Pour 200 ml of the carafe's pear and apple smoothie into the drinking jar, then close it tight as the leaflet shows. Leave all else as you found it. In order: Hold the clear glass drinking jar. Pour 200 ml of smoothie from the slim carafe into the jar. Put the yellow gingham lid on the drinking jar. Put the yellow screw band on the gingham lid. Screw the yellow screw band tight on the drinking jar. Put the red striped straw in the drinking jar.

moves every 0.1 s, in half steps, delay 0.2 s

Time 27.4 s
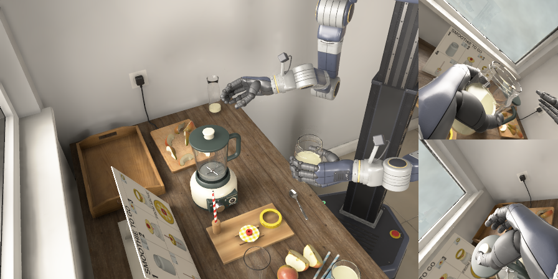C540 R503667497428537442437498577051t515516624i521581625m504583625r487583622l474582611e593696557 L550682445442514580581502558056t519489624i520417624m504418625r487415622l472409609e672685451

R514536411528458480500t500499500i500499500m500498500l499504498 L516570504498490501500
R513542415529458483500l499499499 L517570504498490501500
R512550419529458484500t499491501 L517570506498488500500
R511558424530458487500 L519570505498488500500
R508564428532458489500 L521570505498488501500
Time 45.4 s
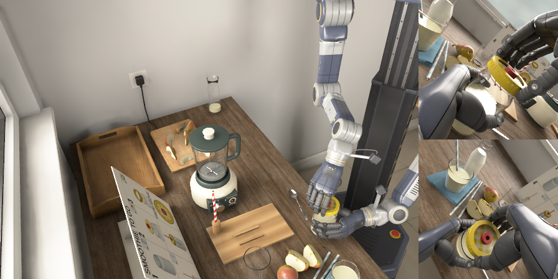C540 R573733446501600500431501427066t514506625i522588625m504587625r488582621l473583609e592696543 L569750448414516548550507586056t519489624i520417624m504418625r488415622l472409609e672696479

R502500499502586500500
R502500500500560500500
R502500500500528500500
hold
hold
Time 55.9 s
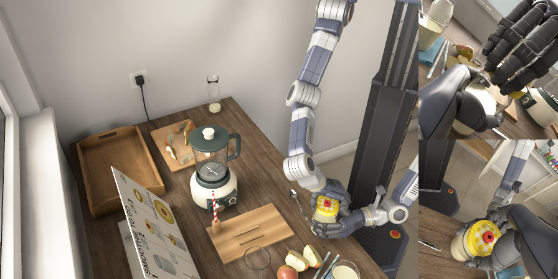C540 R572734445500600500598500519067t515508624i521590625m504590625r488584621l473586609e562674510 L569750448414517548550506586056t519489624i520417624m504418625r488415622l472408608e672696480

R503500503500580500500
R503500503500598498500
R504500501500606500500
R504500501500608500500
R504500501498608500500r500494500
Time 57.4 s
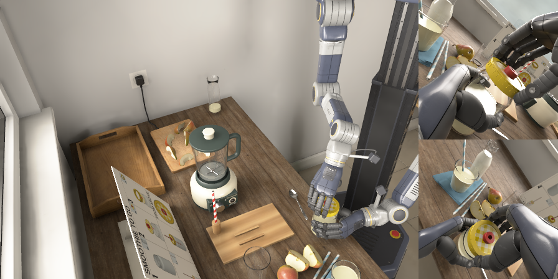C540 R573734445501600501438501421066t515508624i521589625m503589625r487581621l473585609e591696544 L569750448414517549550506586056t519489624i520417624m504418625r487415622l472409608e672696479

R500498502500538500500r500497500
R500498500500536500500
R500498500500538502500
R500498502500536502500
R499498504500526500500t510544489r500494499
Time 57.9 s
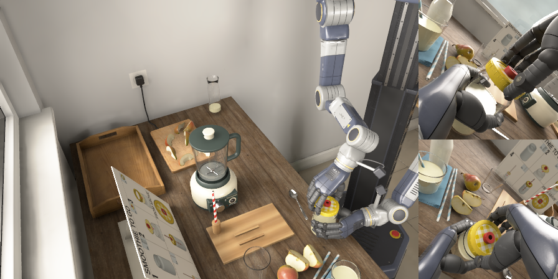C540 R573734445501600500411501455066t513508624i522589625m503589625r487582622l473585609e593694536 L569750448414517549550506586056t519489624i520417624m504418625r487415622l472409608e672696479

R499498504500518500500t514544489
R499498504500516500500t517544489
R501498502500500500500 L501496502500500500500
Rt519544489i495475497m499484498
R500498502
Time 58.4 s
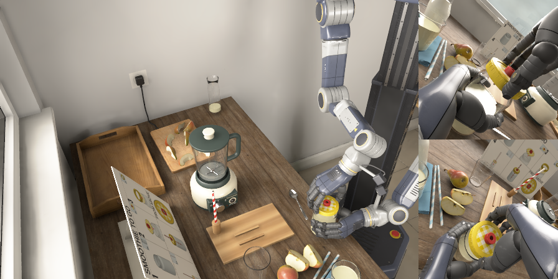C540 R573734445500600500403500474066t506508624i524588625m505590625r487583622l473585609e594693531 L569750448415517550552507585056t519489624i520417624m504418625r487415622l472408608e672695479

Rt517545488i496474497r501498500
hold
Rt516541492i497476498m500487499
Rt508519499i498489500m500494500r500499500
Rt499500500i500501500m500501500r499500500
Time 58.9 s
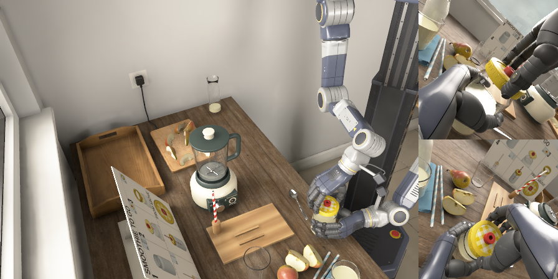C540 R573734445500600500405500470066t510508624i523588625m504589625r487582621l473585609e594693532 L569750448416516552554506584056t519489623i520417624m504418625r487415622l472408608e672695478

Rt500498500i500502500m500502500r500502500l500502500
Rt500498500i500503500m500503500r500503500
R501484502t501498500i500504500m500504500r500504500l500504500 L500498502498496500500
R501464502t503489499i499508500m500509500r500510500l500508498
R486448507500498500500t504491500i498506500m500507500r500511500l500508497
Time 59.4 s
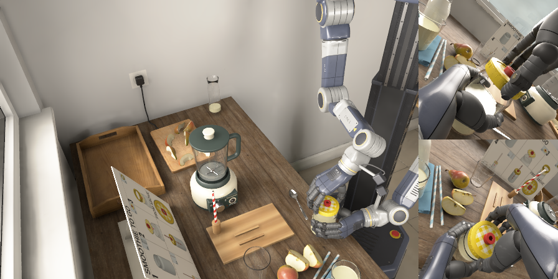C540 R573734445500600500404500472072t509504624i524591625m504592625r487584622l473586609e594693532 L569750448415516551552506585056t519489624i520417624m504418625r487415622l472408608e672695479

R464438512500494500500t504496500i498501500m500502500r501508500l500506498
R435446519500492500500i498498500m500497500
R411460525500492500500t502502501i499498500m500496500
R398470528500492500500t501502500
R397476526500492500500
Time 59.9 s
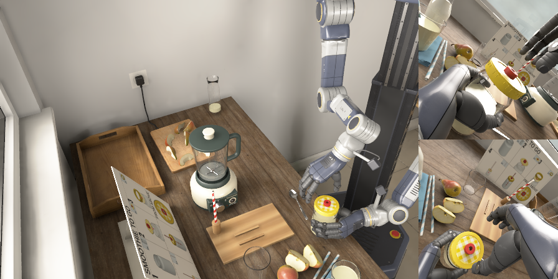C540 R565721447500600500405500469086t514496624i522596625m504598625r487596622l473596607e592693532 L569750448415517550551507586056t519489624i520417624m504418625r487415622l472408608e672696479

R396478521500492502500t500501500
R396476519498492501500
R394476519498492501500
R395478517500492502500
R396480513500490500500
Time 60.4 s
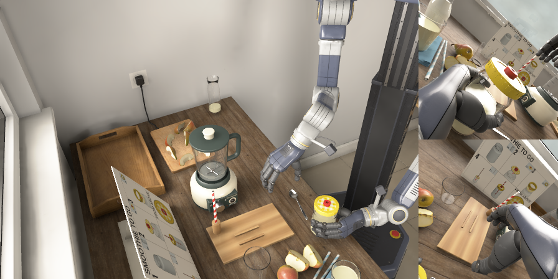C540 R536714453500600500408500461082t515498624i521596625m504595625r488596622l472596606e587693532 L569750448415517550551507586056t519489624i520417624m504418625r487415622l472408608e672696479

R395478509500490500500
R394476502500488502500
R396476497500488502500
R402476488500486502500
R409476477500484502500
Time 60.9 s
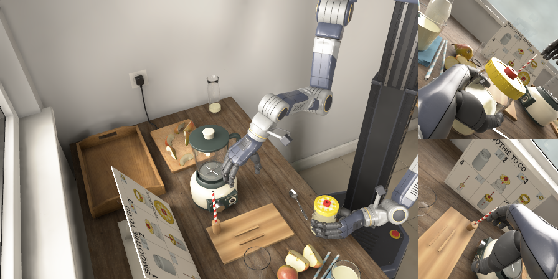C540 R506708456501600500412500452082t515498624i521596625m504595625r488596622l472596606e576688523 L569750448415517550551507586056t519489624i520417624m504418625r487415622l472408608e672696479

R433482471498484501500
R465494468498484501500
R489500479500490502500
R500498494500496502500
hold
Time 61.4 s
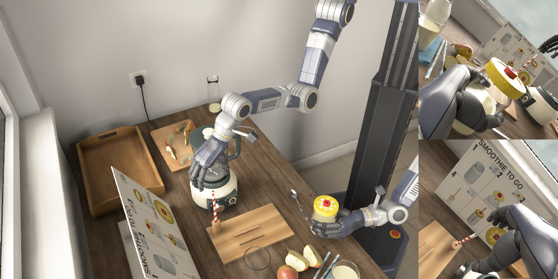C540 R484704450500600499420500440082t515498624i521596625m504595625r488596622l472596606e561677514 L568750448415517550551507586056t519489624i520417624m504418625r487415622l472408608e672696479

hold
hold
hold
R502504499t500506500i500494500m500494500r500495500l500497501
R504510499t500512500i500487500m500488500r500488500l500492503 Lt502455487l500503501
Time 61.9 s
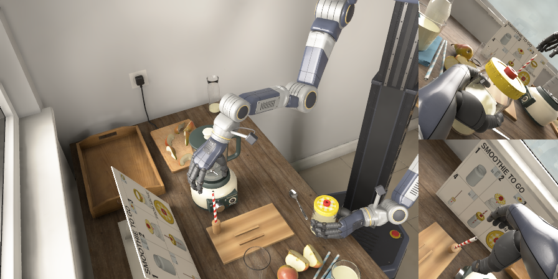C540 R484704449500600499421499438082t515498624i521595625m504595625r488596622l472596606e560677514 L568750448415517550551507586056t519489624i520417624m504418625r487415622l472408608e672696479

R504510499t500512500i500488500m500488500r500488500l500491502
R502510499t500511500i500488500m500488500r500488500l500486501
R502510500t500511500i500488500m500488500r500488500l500487500
R504510501t500510500i500488500m500488500r500488500l500488500
R504508499500498500500t500509500i500488500m500488500r500488500l500487500
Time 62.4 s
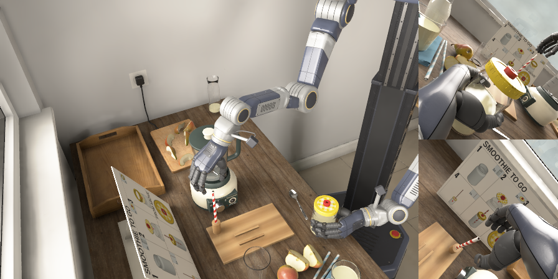C540 R484707448500600499421499438055t515511624i521581625m504581625r488582622l473584609e561677514 L568750448415517550551507586056t519489624i520417624m504418625r487415622l471409609e672696479

R502508499t500509500i500495500m500494500r500493500l500495500
R502510500t500509500i500495500m500494500r500494500l500495500
R504510501t500504499i500496499m500497499l500497500
R504510501t501516495i499488497m500493498
R502510499t500503499i500498499m500499499
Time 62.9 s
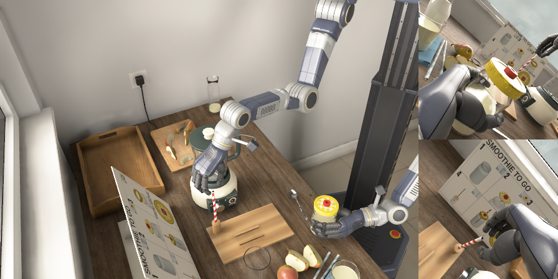C540 R484710447500600499422499437025t515526625i521566625m504566626r488566622l472569609e561678515 L568750448415517550551507586056t519489624i520417624m504418625r487415622l471409609e672696479

R502510499t501513496i500495498m500497499
R504510501t500494503i500505502m500502501
R504510501t500501500i500500501m500499500 Lr500506499l502503501
R504510499500498500500t499492503i500505502m500502501
R502510499i500502501
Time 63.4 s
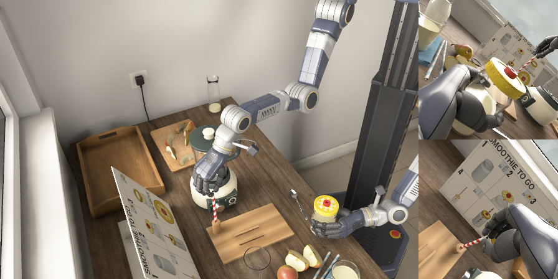C540 R485713447500600499422500437007t516538622i521559624m504561624r488564622l472566609e562678515 L568750448415517550551507586056t519489624i520417624m504418625r487415622l471409609e672696479

R502510500
R504508501
R504510501
R502510499
R502508500
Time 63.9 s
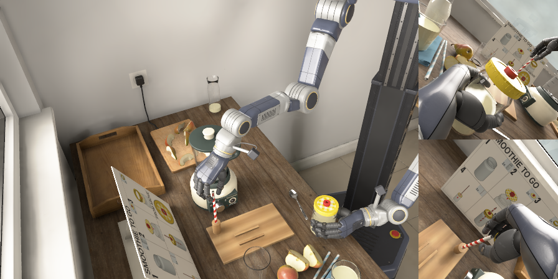C540 R485716446500600500422500437018t515530625i521563626m504563625r488564622l472566609e562678515 L568750448415517550551507586056t519489624i520417624m504418625r487415622l472409609e672696479

R502504500
hold
hold
hold
hold
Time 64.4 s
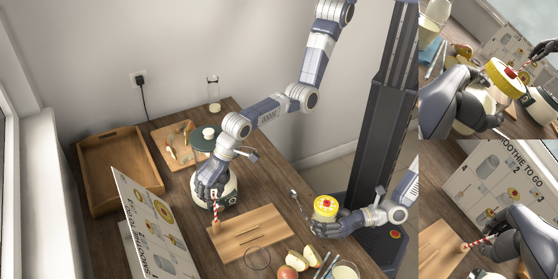C540 R485719446500600500422500437018t515530625i521563626m504563625r488564622l472566609e562679516 L568750448415517550551507586056t519489624i520417624m504418625r487415622l472409609e672696479

hold
R503496503
hold
hold
hold
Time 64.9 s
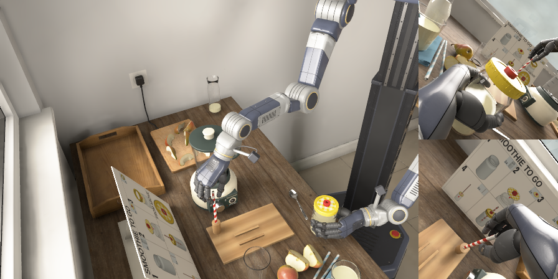C540 R485719446500600500422500437018t515530625i521563626m504563625r488564622l472566609e562679516 L568750448415517550551507586056t519489624i520417624m504418625r487415622l472409609e672696479

Rt500506500i500494500m500495500r500495500l500495500
hold
Rt500506499i500493499m500495500r500494500l500495500
Rt500506499i500493499m500495500r500494500l500495500
Rt500505500i500494500m500495500r500494500l500495500
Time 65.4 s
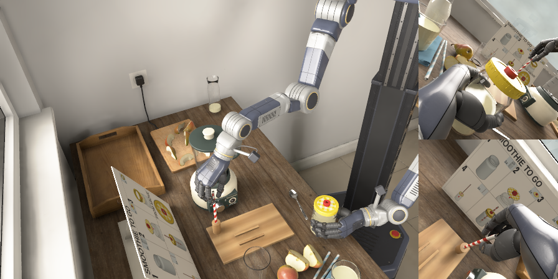C540 R485719446500600500423500437010t515534625i521559626m504560625r488561622l472562609e562679516 L568750448415517550551507586056t519489624i520417624m504418625r487415622l472409609e672696479

Ri500495500m500495500r500494500l500495500 Lt500455488l500503501
Rt500501499i500499499m500499499r500494500l500494500
hold
Ri500502500
Rt500503500i500500501m500498500r500498499l500497500
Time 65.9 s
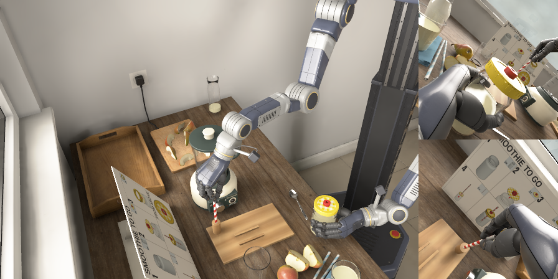C540 R485718446500600500423500437000t515538625i521552625m504555626r488551622l472554609e562679516 L569750448415517550551507586056t519489624i520417624m504418625r487415622l472409609e672696479

R501486502t500502500i500499500
R501466502i500498499r500499500
R502444500
R502428500t500502499
R506418501500496498500
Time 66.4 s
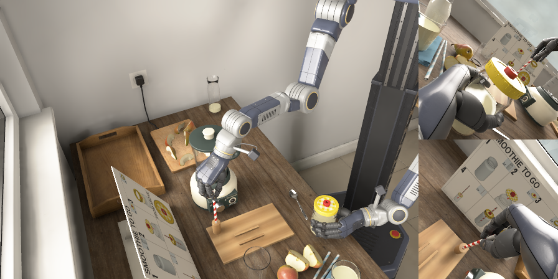C540 R485715446500600499422500437000t515539624i521552625m504555626r488548621l472550609e562678515 L568750448415517550551507586056t519489624i520417624m504418625r487415622l472409609e672696479

R514416501500492498500
R539432500500488500500
R577456497500480500500
R601476499500476500500
R610484499500476500500
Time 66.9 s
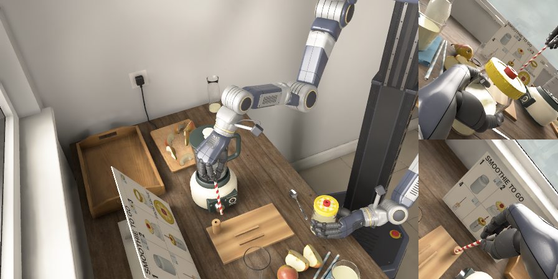C540 R489695446500600499426500433000t515539624i521552625m504555626r488548622l472550609e560675512 L568750448415517550551507586056t519489624i520417624m504418625r487415622l472409609e672696479

R609488501502478499500
R609488501500480498500
R609488501500480498500
R609488502500480498500
R609486502500482500500
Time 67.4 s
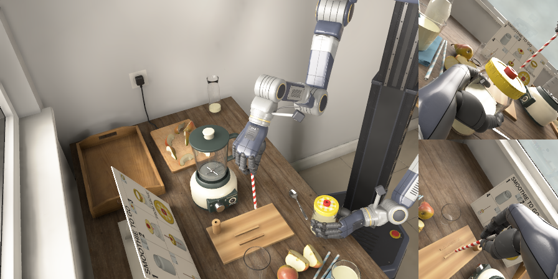C540 R518690445500600499442499418000t515539624i521552625m504555626r488548622l472550609e571683517 L569750448415517550551507586056t519489624i520417624m504418625r487415622l472409609e672696479

R610484505500482500500
R610484505500482498500
R608482504500480498500e531506501
R604482505502480499500
R599484506502482500500
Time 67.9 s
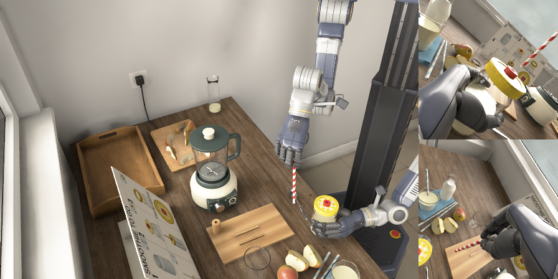C540 R548686445500600499458499409000t515539624i521552625m504555626r488548622l472550609e580688521 L569750448415517550551507586056t519489624i520417624m504418625r487415622l472409609e672696479

R583490506500482500500
R560496507500484498500
R534500504500490498500
R514500503
hold
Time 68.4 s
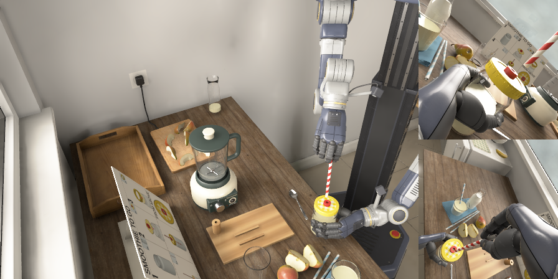C540 R572683446500600500474500403000t515539624i521552625m504555626r488548622l472550609e586689522 L569750448415517550551507586056t519489624i520417624m504418625r487415622l472409609e672696479

hold
hold
R500498502500498500500
hold
R501500502498500501500
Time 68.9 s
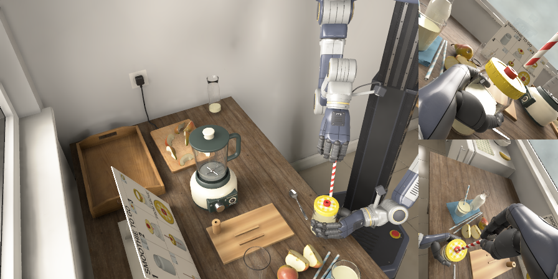C540 R574683446500600500476500403000t515539624i521552625m504555626r488548622l472550609e586689522 L569750448415517550551507586056t519489624i520417624m504418625r487415622l472409609e672696479

R501502502495500505500
R501504502495500505500 L501496502r501506499l502503501
R500506502497500505500
R500504502497500505500
R501504502497500503500
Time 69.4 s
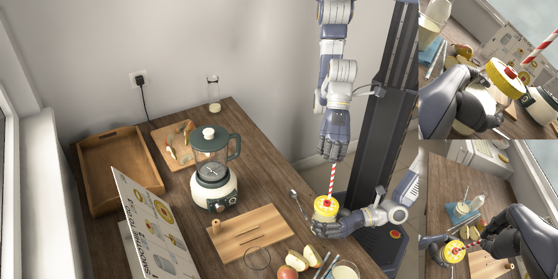C540 R574684446498600498476497403000t515539624i521552625m504555626r488548622l472550609e587690524 L569750448415517550551507586056t519489624i520417624m504418625r487415622l472409609e672696479

R501504502
hold
hold
hold
hold
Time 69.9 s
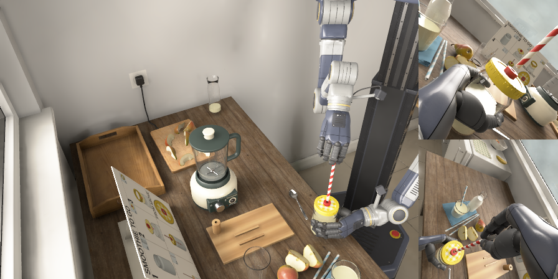C540 R573685446495600496476495403000t515539624i521552625m504555626r488548622l472550609e587691526 L569750448415517550551507586056t519489624i520417624m504418625r488415621l472409609e672696479

hold
R501500504
hold
hold
hold
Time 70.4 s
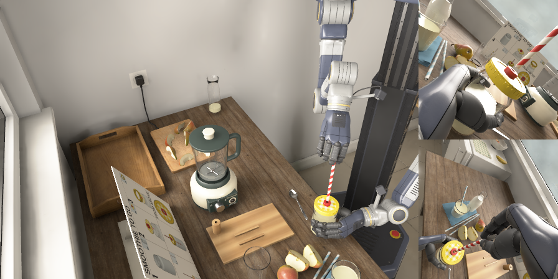C540 R573685446495600496476495403000t515539624i521552625m504555626r488548622l472550609e587691526 L569750448415517550551507586056t519489624i520417624m504418625r488415621l472409609e672696479

R500496502
R500494502
R500494502
R500494502
R501494502
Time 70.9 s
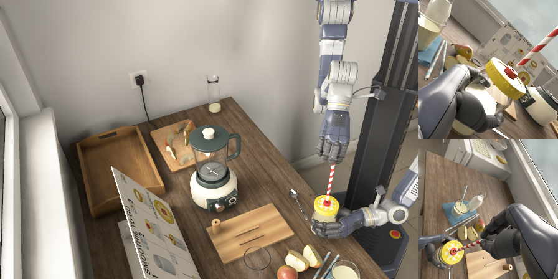C540 R573685446495600496476495403000t515539624i521552625m504555626r488548622l472550609e587691526 L569750448415517550551507586056t519489624i520417624m504418625r488415621l472409609e672696479

R501496502
hold
hold
R501500502
R502504500
